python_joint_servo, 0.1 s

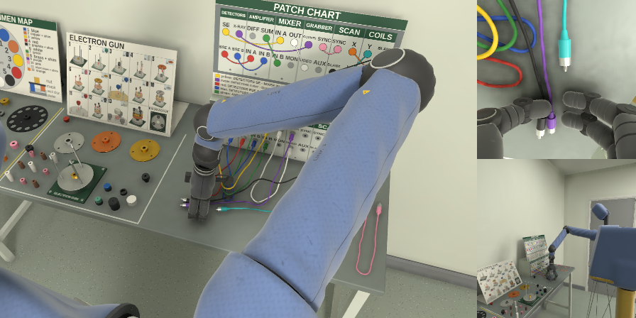R joints 101 22 -124 113 -50 2 -17, 624 2 856, -8 16 -98, -96 -26 3, 14, tips 0 -19 159, 15 18 160, -15 18 160. Torso joints 752. Base. Camera 24 -310 1843, 63 19 -75, 29 -96 0
arm.servo_j([1.759, 0.377, -2.169, 1.974, -0.865, 0.042, -0.298])
arm.gripper.move(0.014)
arm.move_thumb(0.000, -0.019, 0.159)
arm.move_index(0.015, 0.018, 0.160)
arm.move_middle(-0.015, 0.018, 0.160)
torso.move(0.752)
base.move(0.000, 0.000, 0.000)

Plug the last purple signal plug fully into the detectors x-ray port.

arm.servo_j([1.756, 0.385, -2.167, 2.006, -0.868, 0.021, -0.281])
arm.gripper.move(0.015)
arm.move_thumb(0.000, -0.020, 0.159)
